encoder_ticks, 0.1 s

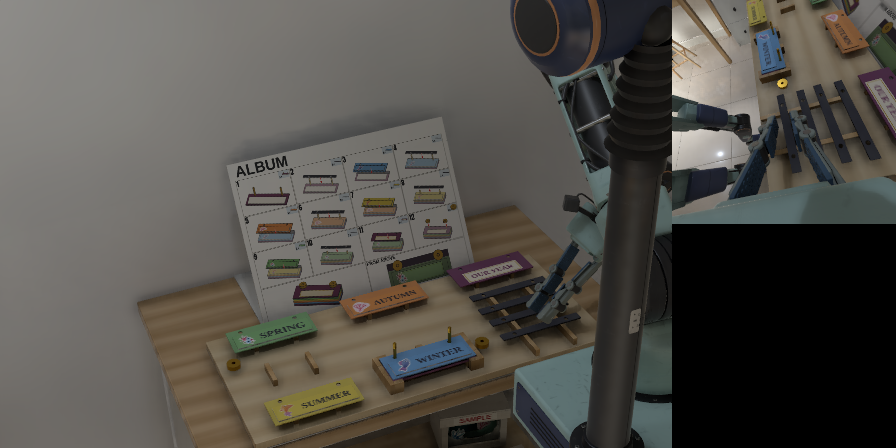R joints 4 56 -37 112 65 76 4, 396 -62 77, -1 66 -75, 100 1 0, 24. Torso joints 411. Base. Camera -927 765 1214, 80 -28 -53, -36 -93 -5
2094,2681,1631,3320,2792,2911,2098,24,411,0,0,2048

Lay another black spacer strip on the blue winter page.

2094,2682,1631,3320,2793,2908,2096,24,410,0,0,2048
